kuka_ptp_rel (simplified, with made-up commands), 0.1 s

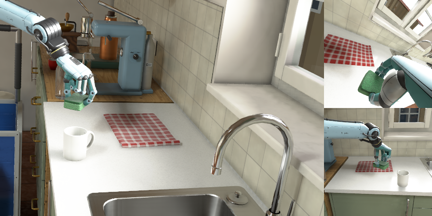R joints -41 4 6 88 15 47 -25, 696 483 157, 0 0 -100, 51 86 0, 51, tips 18 19 148, 29 87 150, 7 87 150, -12 48 77, -25 47 69. Camera 2249 284 711, -89 30 -34, 28 95 11

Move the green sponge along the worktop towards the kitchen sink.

PTP_REL {A1 1.25, A2 2.03, A3 -0.42, A4 -2.54, A5 -0.70, A6 0.66, A7 1.15}
GRIP(35.5)
